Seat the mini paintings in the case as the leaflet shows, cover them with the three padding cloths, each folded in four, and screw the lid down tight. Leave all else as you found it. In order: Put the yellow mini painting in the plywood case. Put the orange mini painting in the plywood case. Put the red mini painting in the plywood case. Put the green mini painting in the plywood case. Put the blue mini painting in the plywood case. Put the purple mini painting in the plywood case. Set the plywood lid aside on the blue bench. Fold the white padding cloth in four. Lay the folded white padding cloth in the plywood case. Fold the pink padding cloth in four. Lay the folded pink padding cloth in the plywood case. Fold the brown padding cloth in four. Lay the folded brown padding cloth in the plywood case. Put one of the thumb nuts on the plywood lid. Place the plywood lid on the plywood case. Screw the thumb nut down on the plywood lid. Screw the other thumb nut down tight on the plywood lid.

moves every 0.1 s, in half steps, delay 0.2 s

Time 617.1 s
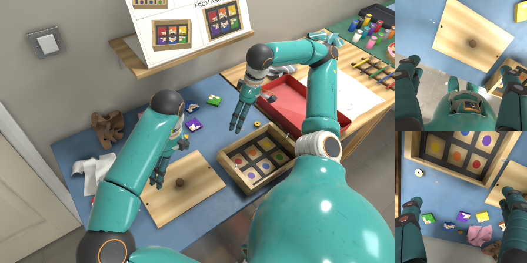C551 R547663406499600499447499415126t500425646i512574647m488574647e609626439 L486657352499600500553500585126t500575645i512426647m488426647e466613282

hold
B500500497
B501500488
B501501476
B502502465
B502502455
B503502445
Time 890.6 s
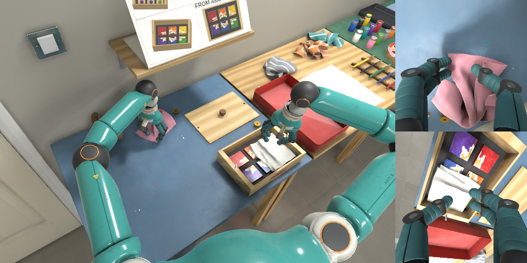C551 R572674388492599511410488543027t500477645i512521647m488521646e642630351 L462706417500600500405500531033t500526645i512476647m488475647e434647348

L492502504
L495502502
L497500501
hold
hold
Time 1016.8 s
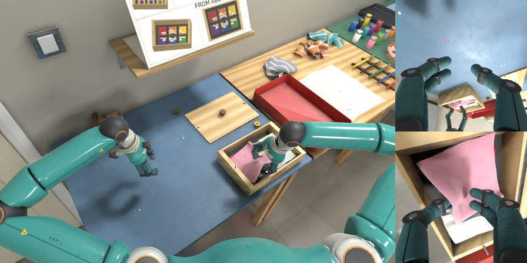C551 R564695379487597522461474588028t500477645i512522647m488522647e642627346 L468684369529594517489486598032t500525645i512476647m488476647e401636304

R505494491492500497500
R510486484488498493500
R509472488488492491500
R503458492490484492500
R493452495494476494500
R486452497498470493500
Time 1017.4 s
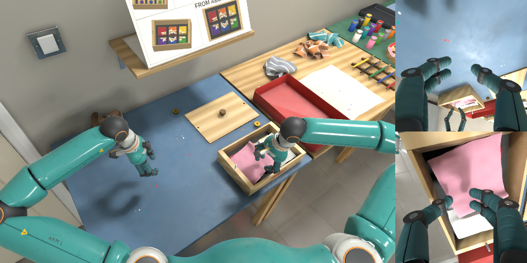C551 R566691377490598515457482589026t500478645i512521647m488522647e641626345 L468684369529594517489486598032t500525645i512476647m488476647e401636304

R478458501502466494500
R470462506503466497500e473480509
R465468509501466496500
R462474510501468496500
R464482510501472496500
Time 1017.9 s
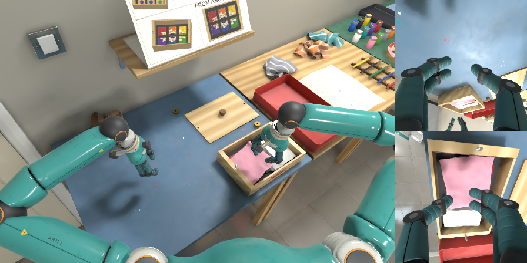C551 R562679376492599512433486573026t500478645i512521647m488522647e636621347 L468684369529594517489486598032t500525645i512476647m488476647e401636304

R469488510503476497500
R471492509503482499500
R478494507501486498500
R488498504500492500500
hold
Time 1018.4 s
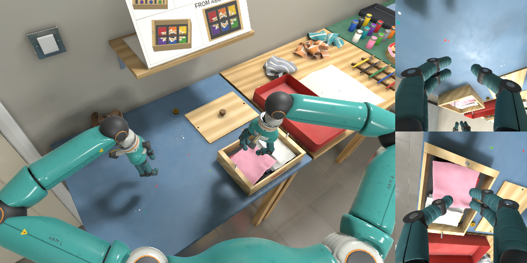C551 R552674379492599511417487554026t500478645i512521647m488522647e627619352 L468684369529594517489486598032t500525645i512476647m488476647e401636304

hold
hold
B500500504
B502501514
B503501528
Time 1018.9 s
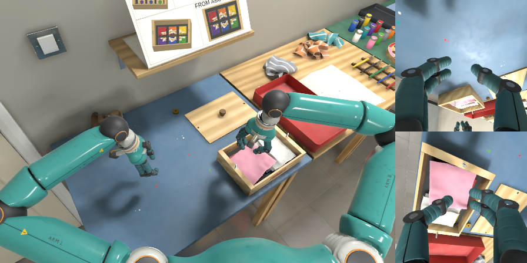C551 R551674379492599511415487551026t500478645i512521647m488522647e626619352 L468684369529594517489486598032t500525645i512476647m488476647e401636304

B505502541
B506502553
B507502562
B508503568
B508503571
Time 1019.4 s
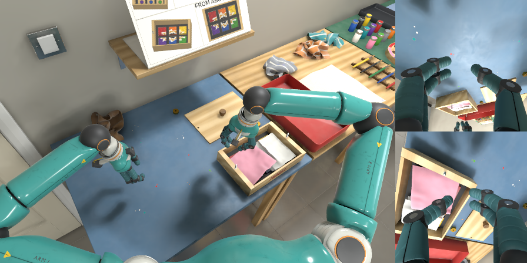C551 R535674382490599510409487540026t500478645i512521647m488522647e613619365 L454684362527594520477486596032t500525645i512476647m488476647e396636289

B508503571
B507503567
B507503560
B506502550
B504501538
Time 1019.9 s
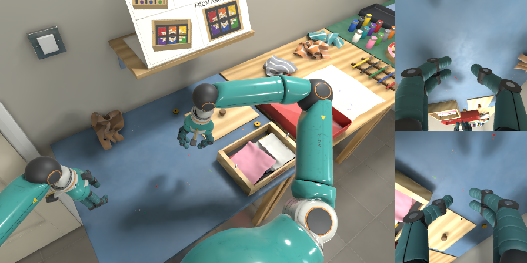C551 R501674382488599507402487515026t500478645i512521647m488522647e580619386 L428684340521594527453486587032t500525645i512476647m488476647e391636255

B502501525
B501501511
hold
R500500500
hold
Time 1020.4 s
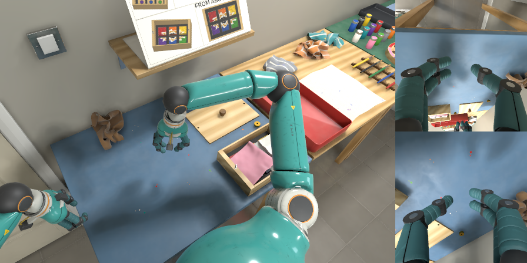C551 R484674378487599506401487502026t500478645i512521647m488522647e563619392 L417684328517594529442486580032t500525645i512476647m488476647e392636238

hold
hold
L489500517504500495500
L479502539506502489500
L471506556507502486500
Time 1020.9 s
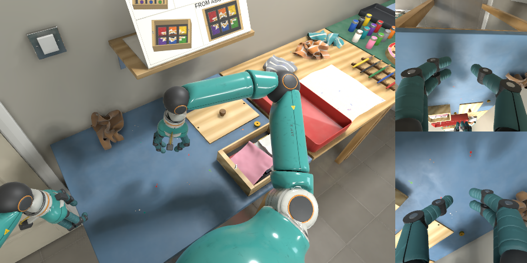C551 R484674378487599506401487502026t500478645i512521647m488522647e563619392 L417684328518594529442486580032t500525645i512476647m488476647e391636239

L468506565510502484500
L467508573512502483500
L468510578515502482500
L470512578515502482500
L471514579516500480500e495522560
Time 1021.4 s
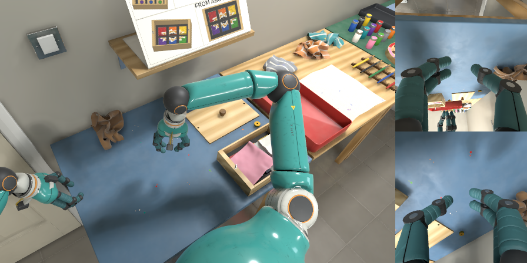C551 R484674378487599506401487502026t500478645i512521647m488522647e563619392 L409685346532587537442487580032t500525645i512476647m488476647e389640249

L475516580514500479500
L478518579515500482500
L483522577515500482500
L488524574513500481500
L491522565512500485500
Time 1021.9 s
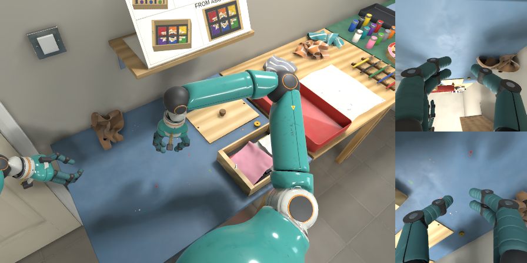C551 R484674378487599506401487502026t500478645i512521647m488522647e563619392 L402689368548574547441488580032t500525645i512476647m488476647e388647265

L495520556511500487500
L497516544509500488500
L499514533507500492500
L500506519
L500502506
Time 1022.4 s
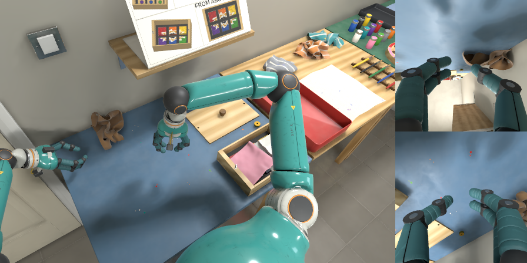C551 R484674378487599506401487502026t500478645i512521647m488522647e563619392 L401694384558562553440489579032t500525645i512476647m488476647e391658281

hold
hold
L504508506493496495500t500497500i500503500m500503500
L510516512486494491500t500495499i500504499m500505499
L517520519483492488500t500498500i500502500m500503500
L520524522481490487500t500495499i500505499m500505499
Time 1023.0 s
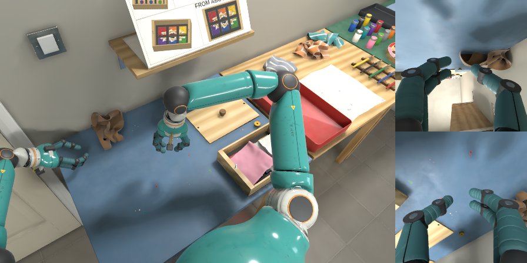C551 R484674378487599506401487502026t500478645i512521647m488522647e563619392 L401695386558561554439490578031t500525645i512477647m488476647e392660284

L523524523481490489500t500500501i500500501m500499500
L529522525483492489500m500499500
L533518527488494493500i500498500
L533514527492496497500t500501500
L533510527494498498500
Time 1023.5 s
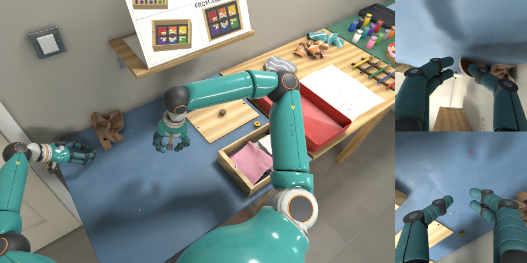C551 R484674378487599506401487502026t500478645i512521647m488522647e563619392 L407701392562563548432510573024t500521646i512480647m488480646e396662294

L530508524
L529506521497500501500
L525504518
L521502514
L516500510
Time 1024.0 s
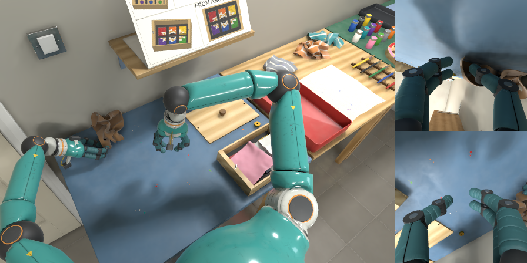C551 R484674378487599506401487502026t500478645i512521647m488522647e563619392 L416704399562564546431515571026t500522646i512479646m488479646e401663301

L509500505
hold
L500500500
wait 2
L501500503498500499500t500495500i500504500m500505500
L503500503
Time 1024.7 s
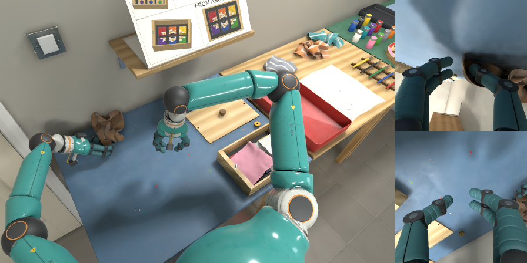C551 R484674378487599506401487502026t500478645i512521647m488522647e563619392 L419705401562564546431515571026t500522646i512479646m488479646e402663302

Lt500495500i500504500
Lt500495500i500504500m500505500
Lt500495500i500504500m500505500
Lt500495500i500504500m500505500
Lt500495500i500504500m500505500
